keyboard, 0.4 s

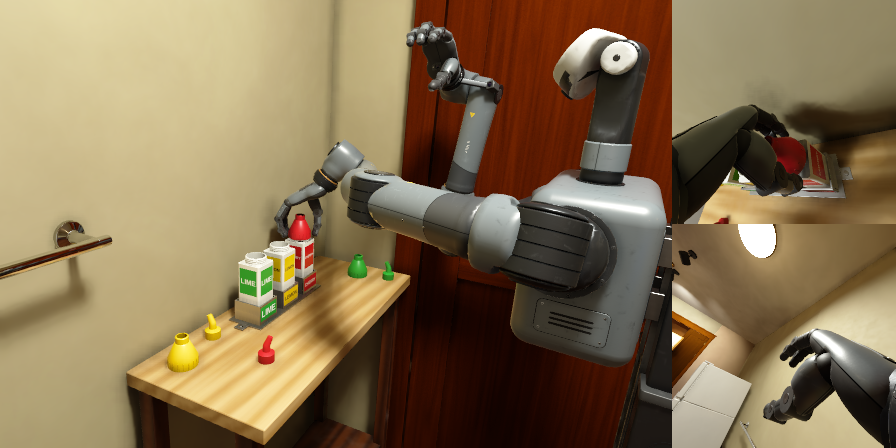R 177 -52 928, -47 32 -82, -27 -94 -21, 68, tips 17 4 124, 27 89 125, 6 89 125, -16 89 121. L -76 358 1146, 0 100 0, 100 0 -4, 58, tips 17 -9 124, 27 -84 125, 6 -84 125, -16 -84 121. Base. Camera 521, 1 28 96, 100 -4 0

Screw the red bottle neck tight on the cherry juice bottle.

L> a1 f1
